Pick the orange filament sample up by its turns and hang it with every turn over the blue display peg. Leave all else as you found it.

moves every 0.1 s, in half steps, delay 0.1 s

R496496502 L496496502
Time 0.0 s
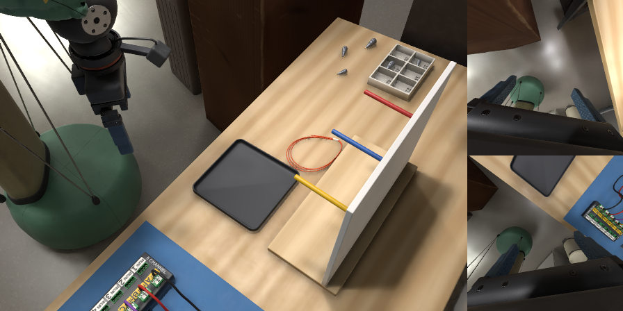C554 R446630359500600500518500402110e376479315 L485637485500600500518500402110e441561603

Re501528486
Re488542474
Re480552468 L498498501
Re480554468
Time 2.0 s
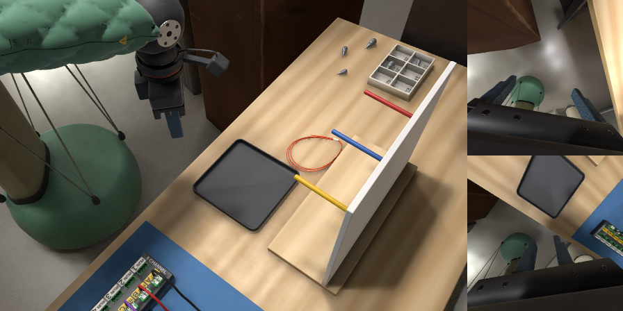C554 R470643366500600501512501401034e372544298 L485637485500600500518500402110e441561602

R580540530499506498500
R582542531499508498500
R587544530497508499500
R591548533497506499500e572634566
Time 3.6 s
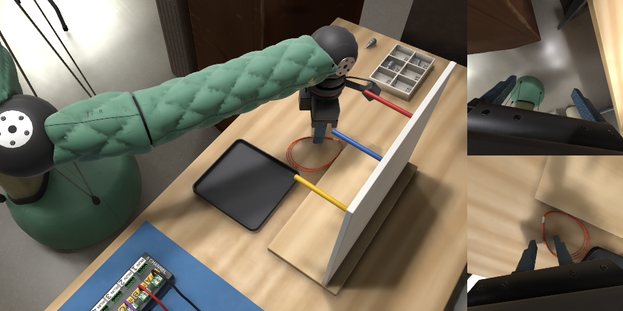C554 R533676387500600500496500400034e414612341 L485637485500600500518500402110e441561603

hold
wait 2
R496496502
R496494502
R496492500
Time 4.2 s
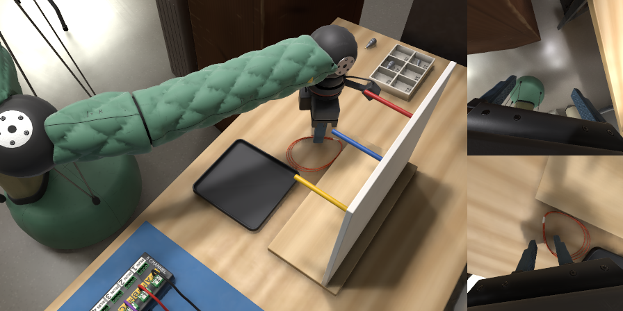C554 R533676388500600500496500400034e414612341 L485637485500600500518500402110e441561603

hold
hold
hold
R499498503
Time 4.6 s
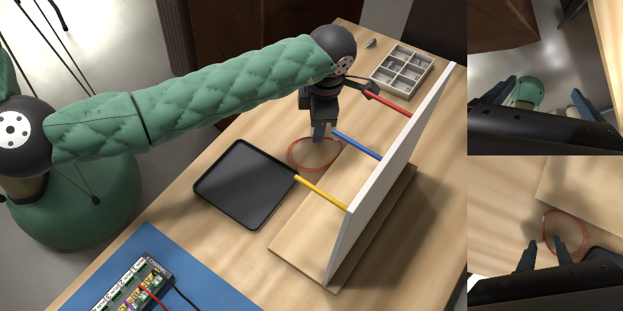C554 R533676387501600500496500400034e414612340 L485637485500600500518500402110e441561603

R499502503
R498506501
R498506501
R499506503
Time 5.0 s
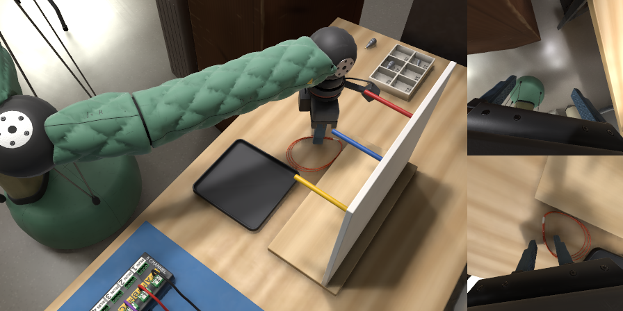C554 R533678387500600500496500400034e414613341 L485637485500600500518500402110e441561603

R499506503
R498506501
R497506499
R497506499
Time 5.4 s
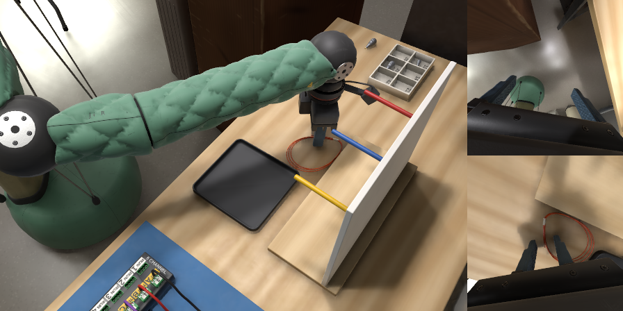C554 R533680388500600500496500400034e414613342 L485637485500600500518500402110e441561603

R498506501
R496496502
hold
hold
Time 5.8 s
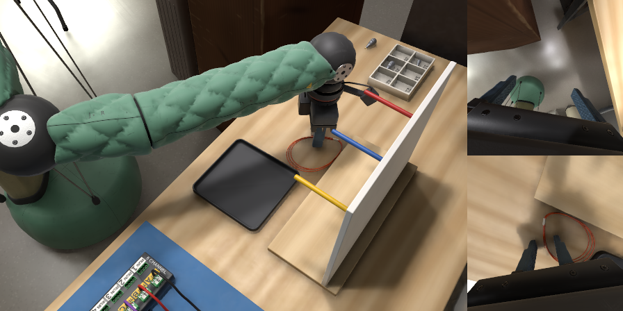C554 R533680388500600500496500400034e414614342 L485637485500600500518500402110e441561603

hold
hold
hold
R498496501499500498466
hold
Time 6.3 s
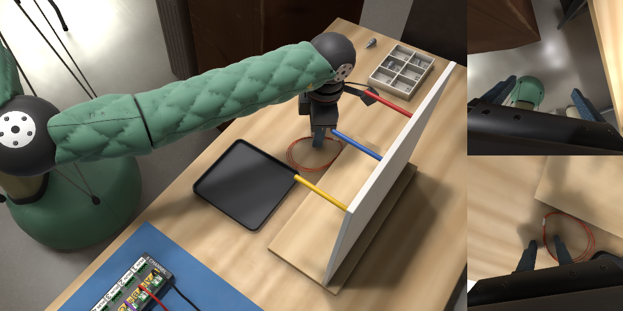C554 R533680388501600500496500400034e414614342 L485637485500600500518500402110e441561603

hold
hold
hold
hold
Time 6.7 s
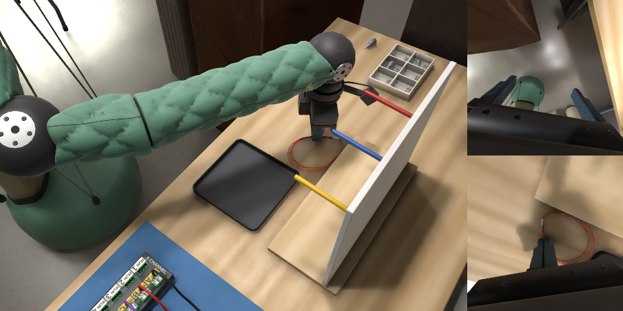C554 R533680388501600500496500400001e414614342 L485637485500600500518500402110e441561603

hold
hold
R495486496498504492500
R493474492496506484500
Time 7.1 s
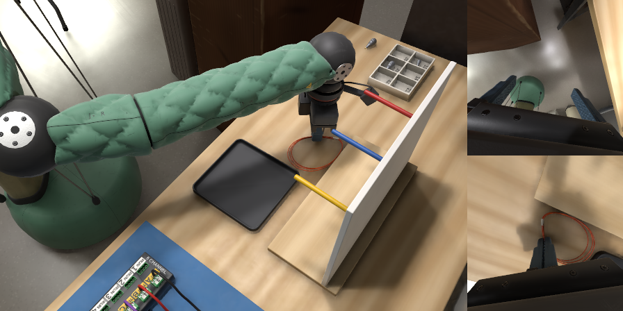C554 R533680387503600499495499400001e413613341 L485637485500600500518500402110e441561603

R492464489494510476500
R491462487493514470500
R492464489491514466500
R493466488491514466500
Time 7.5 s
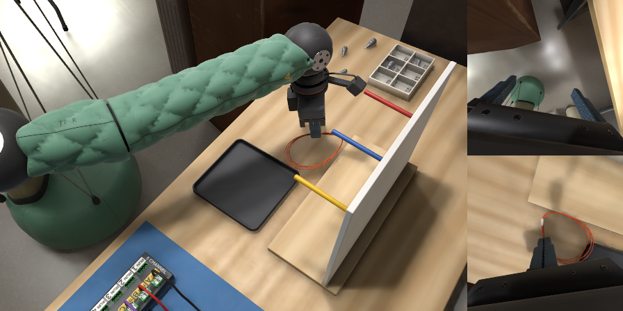C554 R532672384524597492486496401001e405611333 L485637485500600500518500402110e441561603

R494466489491514466500
R496468488491514466500
R497470490491514466500
R496470488491514466500
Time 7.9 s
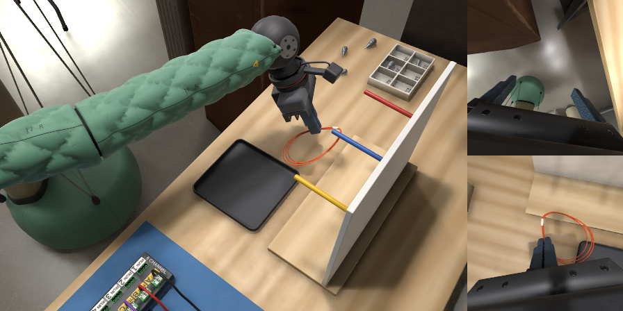C554 R531666382546587482474494404001e397609327 L485637485500600500518500402110e441561603

R494470489491516466500
R494470489491516466500
R494468489491514466500
R494468489491514466500
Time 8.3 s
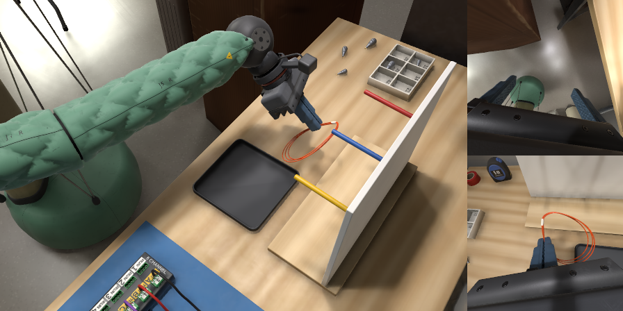C554 R530660379563572471461496408001e390611325 L485637485500600500518500402110e441561603

R496468488491514466500
R495468491491514466500e491524512
R494468489490516465500e492526515
R494466489490516465500
